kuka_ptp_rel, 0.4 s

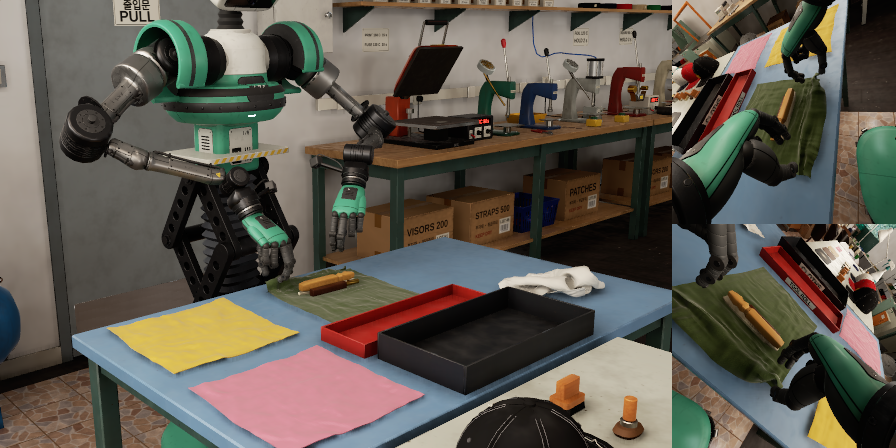R joints 22 65 -69 125 7 -57 75, 328 -187 45, -4 1 -100, 100 6 -4, 36, tips 15 21 125, 23 72 125, 6 73 125, -10 40 66, -22 39 60. L joints 36 39 -68 110 50 -54 4, 352 9 79, -10 0 -99, -51 86 6, 36, tips 15 -21 125, 24 -72 125, 6 -73 126, -10 -40 66, -21 -39 59. Torso joints 398. Base. Camera 1519 -1347 555, -64 73 -23, 76 65 -1

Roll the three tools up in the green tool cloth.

R: PTP_REL {A1 2.06, A2 4.31, A3 -0.95, A4 2.17, A5 3.17, A6 8.45, A7 -10.25}
R: GRIP(36.3)
L: PTP_REL {A1 1.09, A2 0.17, A3 -0.98, A4 -1.13, A5 4.41, A6 1.60, A7 -7.89}
L: GRIP(36.7)
